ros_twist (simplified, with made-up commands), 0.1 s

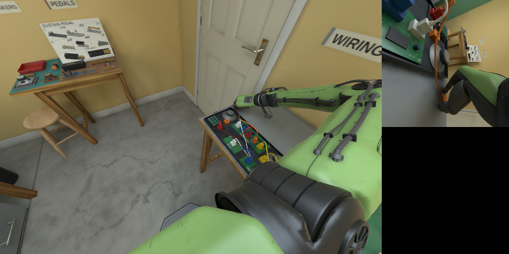R 483 -569 13, 47 -39 -79, 64 77 0, 14, tips 14 26 125, 15 67 125, 6 43 74, -10 40 66. Base. Head -29 52. Camera 115 -35 538, 55 -30 -78, -48 -88 0

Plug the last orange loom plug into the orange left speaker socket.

twist: {linear: {x: -0.002, y: -0.004, z: 0.000}, angular: {x: -0.02, y: -0.03, z: -0.01}}
gripper: {position: 0.013}
thumb: {thumb_x: 0.000, thumb_y: 0.000, thumb_z: 0.000}
index: {index_x: 0.000, index_y: 0.000, index_z: 0.000}
middle: {middle_x: 0.000, middle_y: 0.000, middle_z: 0.000}
ring: {ring_x: 0.000, ring_y: 0.000, ring_z: 0.000}
cmd_vel: {linear: {x: 0.000, y: 0.000}, angular: {z: 0.00}}
head: {pan: 0.00, tilt: 0.00}
